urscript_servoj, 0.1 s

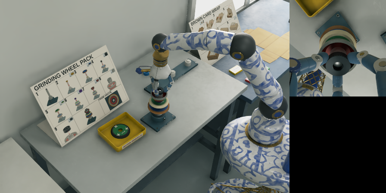R joints -28 27 -35 91 16 68 83, 536 23 1039, 0 0 -100, -5 -100 0, 35, tips 0 -25 146, 22 13 146, -22 12 146. Torso joints 532. Base. Camera 155 1184 2140, 26 -68 -68, -93 -36 0
servoj([-0.4951, 0.4639, -0.6076, 1.5815, 0.2799, 1.1858, 1.4506])
rq_move(192)
set_thumb([0.000, -0.025, 0.146])
set_index([0.022, 0.013, 0.146])
set_middle([-0.022, 0.012, 0.146])
set_torso([0.532])
set_base([0.000, 0.000, 0.0000])

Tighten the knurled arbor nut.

servoj([-0.5722, 0.4944, -0.7229, 1.5786, 0.3450, 1.2002, 1.9234])
rq_move(219)
set_thumb([0.000, -0.018, 0.144])
set_index([0.012, 0.008, 0.142])
set_middle([-0.011, 0.006, 0.142])
set_base([0.000, 0.000, 0.0002])
